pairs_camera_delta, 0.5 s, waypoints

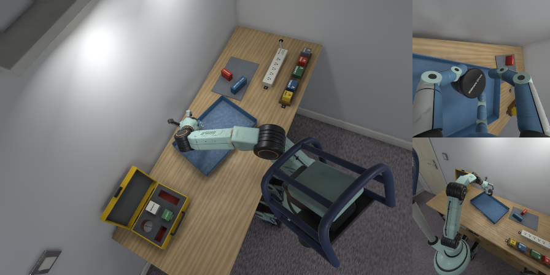R -76 -92 1219, 5 -42 91, 79 -54 -30, 51, tips 0 -38 146, 20 12 143, -34 21 147. Base. Camera 2085, -14 -42 -90

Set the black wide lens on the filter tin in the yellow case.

position x=-80 y=+157 z=-66 rotation rx=-3.2 ry=-8.5 rz=-18.2 grip=-15 thumb thumb_x=+0 thumb_y=+12 thumb_z=-3 index index_x=+0 index_y=+0 index_z=+0 middle middle_x=+11 middle_y=-14 middle_z=-4 | base forward=+0 left=+0 turn_left=+0.0
